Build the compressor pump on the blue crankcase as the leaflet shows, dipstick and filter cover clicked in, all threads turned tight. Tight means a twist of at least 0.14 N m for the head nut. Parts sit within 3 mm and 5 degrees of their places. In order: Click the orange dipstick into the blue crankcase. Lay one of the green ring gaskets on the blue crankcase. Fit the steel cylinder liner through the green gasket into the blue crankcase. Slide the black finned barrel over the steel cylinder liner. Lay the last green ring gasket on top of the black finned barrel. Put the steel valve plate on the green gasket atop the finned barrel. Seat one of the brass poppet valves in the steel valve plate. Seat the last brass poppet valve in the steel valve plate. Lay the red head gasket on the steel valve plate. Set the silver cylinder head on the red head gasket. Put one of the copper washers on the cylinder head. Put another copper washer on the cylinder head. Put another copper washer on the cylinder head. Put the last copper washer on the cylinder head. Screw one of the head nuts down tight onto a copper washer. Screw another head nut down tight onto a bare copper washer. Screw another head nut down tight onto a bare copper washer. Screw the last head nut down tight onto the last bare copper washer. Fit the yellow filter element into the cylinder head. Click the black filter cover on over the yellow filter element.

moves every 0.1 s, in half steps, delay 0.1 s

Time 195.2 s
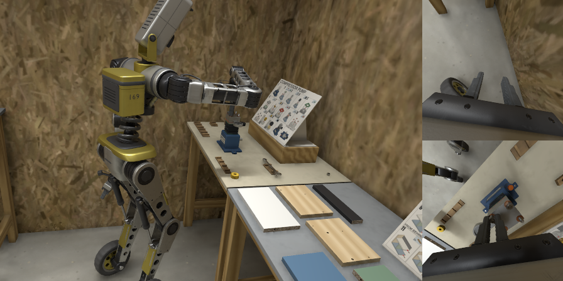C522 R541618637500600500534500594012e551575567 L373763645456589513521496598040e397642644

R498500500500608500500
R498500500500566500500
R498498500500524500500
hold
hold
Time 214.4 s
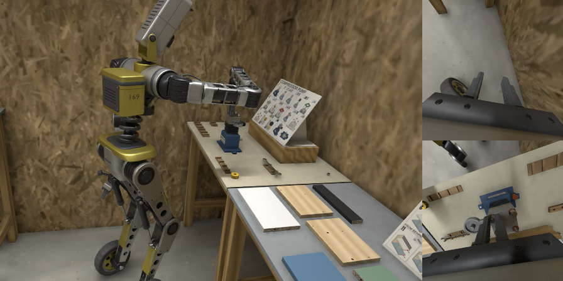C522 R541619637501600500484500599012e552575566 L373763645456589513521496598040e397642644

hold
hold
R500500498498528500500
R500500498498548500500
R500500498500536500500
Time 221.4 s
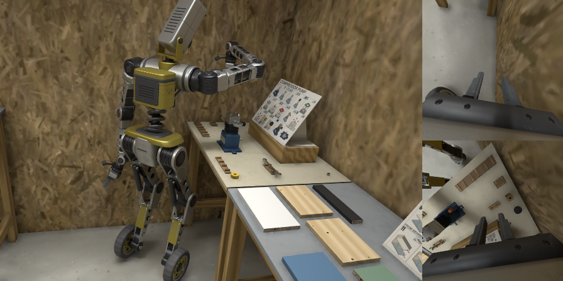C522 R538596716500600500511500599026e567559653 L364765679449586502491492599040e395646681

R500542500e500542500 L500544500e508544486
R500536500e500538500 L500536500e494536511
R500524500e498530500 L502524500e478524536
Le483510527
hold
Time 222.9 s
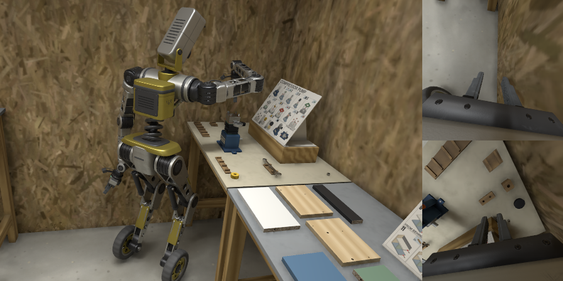C522 R556622720511599498513500599020e569577652 L364776679449586502491492599040e394657682

R585574520497502484500e494526511
R585574520499502484500e492524514
R585572520499504484500
R583570520500502486500
R574564519500502486500
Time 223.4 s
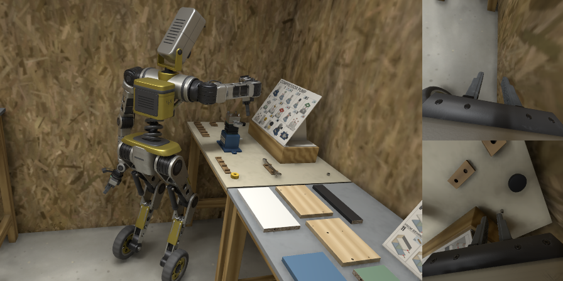C522 R580643725525597495516501599020e567585656 L364776679449586502491492599040e394657681

R559550514500502488500
R541534511501500492500
R519516507501500496500
hold
hold
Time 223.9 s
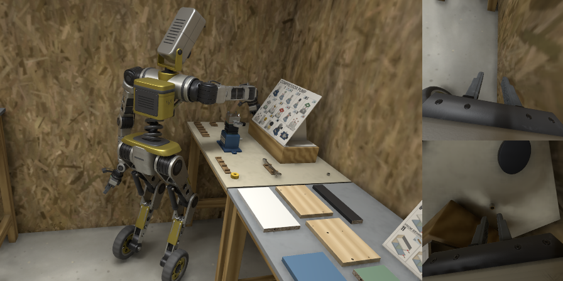C522 R594655729533594494517500598020e561592662 L364776679449586502491492599040e394657681

hold
hold
R500524502500492500500
R499544504500484500500
R498544502500488500500
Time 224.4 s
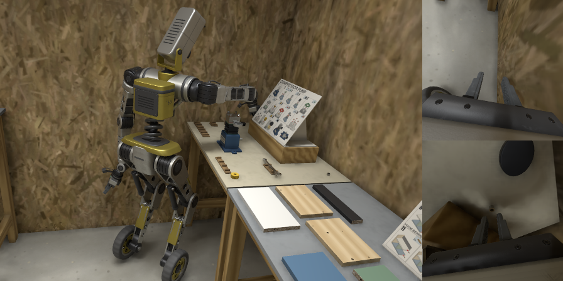C522 R594659729534594496513500599020e561593662 L364776679449586502491492599040e394657681

R498530500
R500516500
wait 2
R500500500
R500500500500500500480
hold
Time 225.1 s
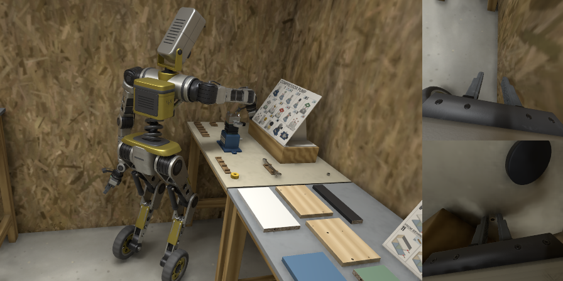C522 R594664729534594497510500600020e561597662 L364776679449586502491492599040e394657681

hold
hold
R500496500
R498476500
R491454497
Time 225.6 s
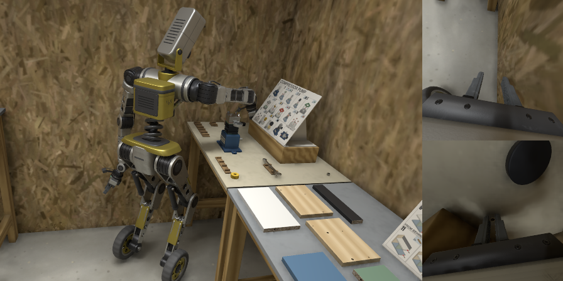C522 R594664729534594497510500600012e561597662 L364776679449586502491492599040e394657681

R463450488500502500500e525464479
R430458482e526466475
R402474473498504500500e521476478
R383486468498506500500e510486488
R376500463498506500500e502494498
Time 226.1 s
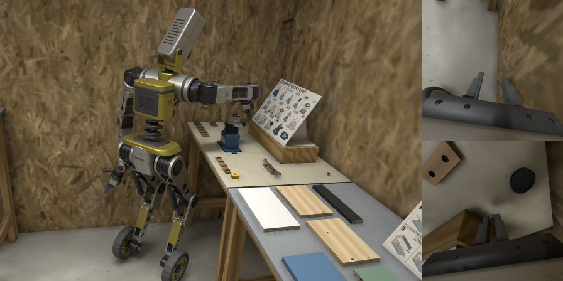C522 R579653725534594497511499599012e566589656 L364776679449586502491492599040e394657682

R374508465498506502500
R378524467498506502500
R389536469498506500500
R415538476500504500500
R443532486500502502500
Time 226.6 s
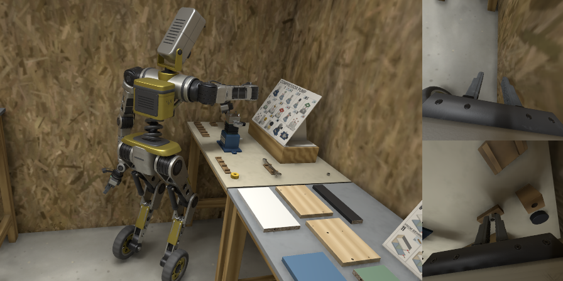C522 R546657716534594494516500599012e564591659 L364776679449586502491492599040e394657682

R472520493500502502500
R491508497
hold
hold
R500506502
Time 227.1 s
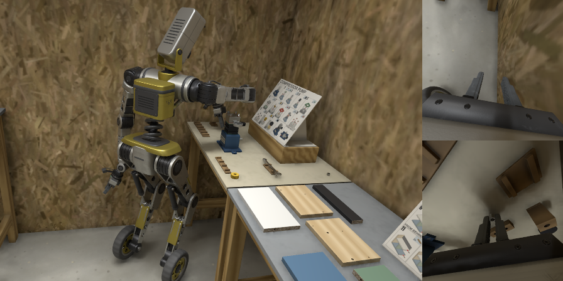C522 R539661714534594494518500598012e562594661 L364776679449586502491492599040e394657682

R502512502
R502514500
R500510500
hold
R500502500
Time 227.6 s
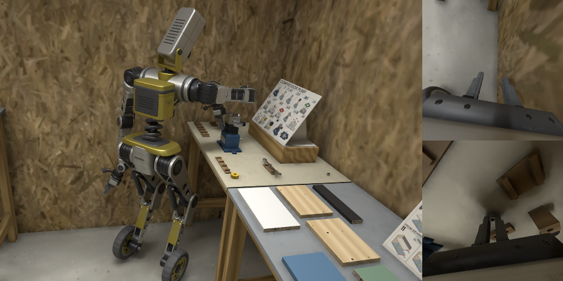C522 R539664714534594494518500598012e562596661 L364776679449586502491492599040e394657682

hold
hold
R500500500500500500514
hold
hold
hold
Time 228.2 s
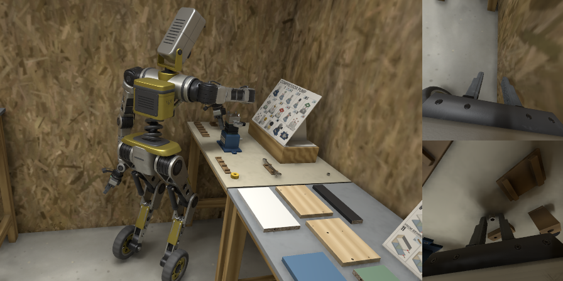C522 R539664714534594494518500598026e562596661 L364776679449586502491492599040e394657682

R500496500e500488502
R500476500
R500454500500498500500
R500446502501490504500
R498450502499480508500
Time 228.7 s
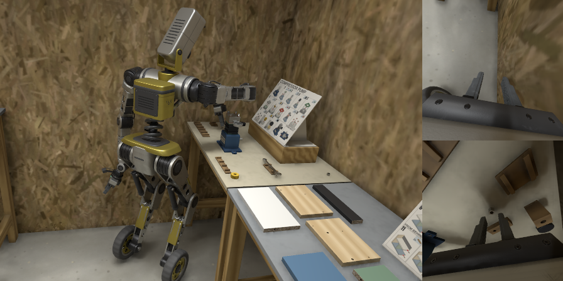C522 R539657714534594495516500599026e562592661 L364776679449586502491492599040e394657682

R500464502500464512500
R498480502499448516500
R498500502496434521500
R498512502492424524500e523504468
R498520498488422524500e518508475
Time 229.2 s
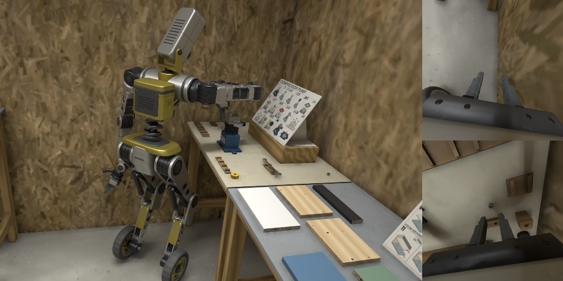C522 R538652715518598505469501595026e568589654 L364776679449586502491492599040e394657682

R497520496488426522500e510510486
R499516496489440516500e503512493
R502510498492458510500e500510500
R500506498495478505500e498504502
hold
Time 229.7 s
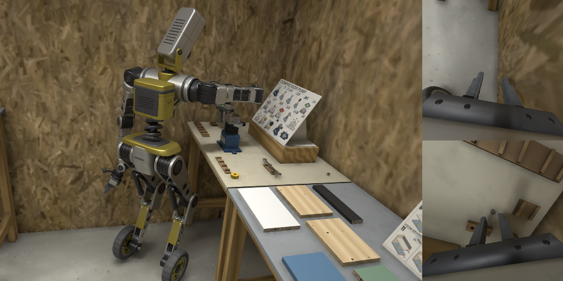C522 R538656714500600500424500565026e571592650 L364776679449586502491492599040e394657682

hold
hold
R500524502
R500546502500502500500
R500546500
R500532500
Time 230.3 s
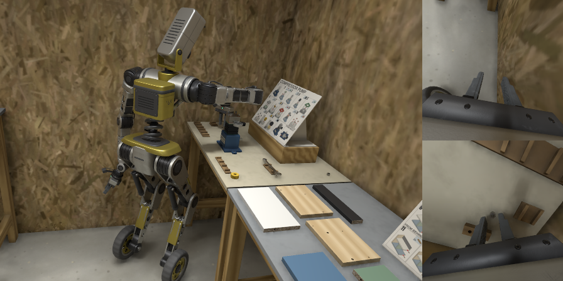C522 R538661714500600500424500564026e570594651 L364776679449586502491492599040e394657682

R500516500
hold
hold
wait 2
R500500500500500500474
hold
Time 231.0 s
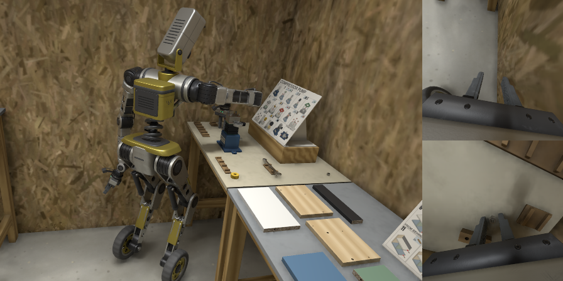C522 R538665714500600500424500565026e569596651 L364776679449586502491492599040e394657682

hold
hold
R500486500
R500464500500498500500
R502456489500484500500
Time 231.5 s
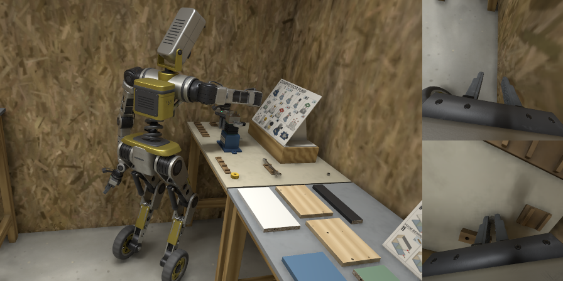C522 R538664714500600500424500565012e570596651 L364776679449586502491492599040e394657682

R505468473500462500500
R509476458500436500500e522480466
R512474443500414500500e527476455
R513466435498404500500
R513456433498400500500
